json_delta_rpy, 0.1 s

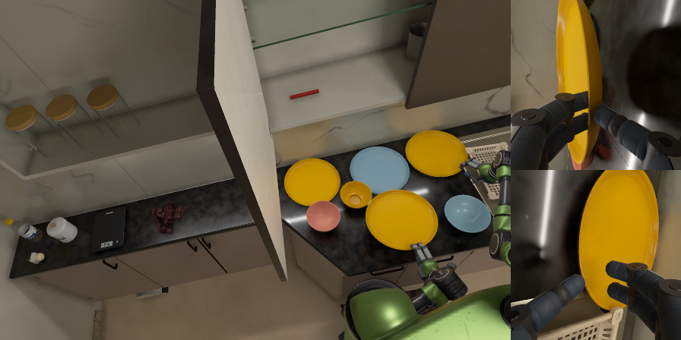R 687 -426 72, 67 27 -69, 64 26 72, 20, tips 0 -19 145, 12 18 146, -12 18 146. L 367 -77 128, 91 3 -41, -41 -2 -91, 0, tips 0 5 143, 12 -10 147, -12 -9 147. Base. Camera -32 356 1474, 56 8 -83, -12 -98 -18

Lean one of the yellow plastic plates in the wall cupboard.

{}
